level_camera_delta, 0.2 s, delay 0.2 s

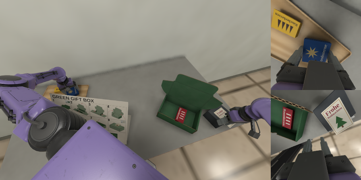R 485 602 211, -12 99 7, 99 12 2, 32. L -505 722 508, -3 100 6, 89 0 46, 83. Base. Head 35 54. Camera 750, 0 81 58, 100 0 0

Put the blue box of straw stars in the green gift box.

R500500500500500500501 L522411502500508501498 E499500
